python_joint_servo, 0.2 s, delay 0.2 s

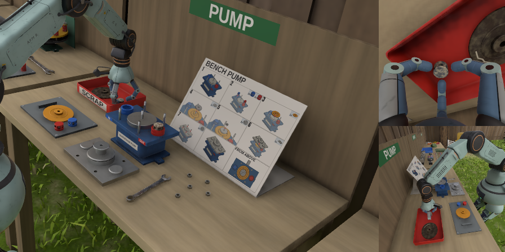R joints -19 50 72 -3 51 -10, 573 204 20, 1 0 -100, 86 51 0, 41, tips 0 -29 133, 24 14 133, -25 14 132. Torso joints 287. Base. Camera -324 -1022 758, 64 60 -48, 73 -68 12
arm.servo_j([-0.332, 0.871, 1.258, -0.054, 0.890, -0.168])
arm.gripper.move(0.041)
arm.move_thumb(0.000, -0.029, 0.133)
arm.move_index(0.024, 0.014, 0.133)
arm.move_middle(-0.025, 0.014, 0.132)
torso.move(0.287)
base.move(0.000, 0.000, 0.000)

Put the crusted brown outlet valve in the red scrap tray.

arm.servo_j([-0.329, 0.794, 1.277, -0.050, 0.946, -0.216])
arm.gripper.move(0.042)
arm.move_thumb(0.000, -0.030, 0.133)
arm.move_index(0.025, 0.014, 0.133)
arm.move_middle(-0.026, 0.015, 0.132)
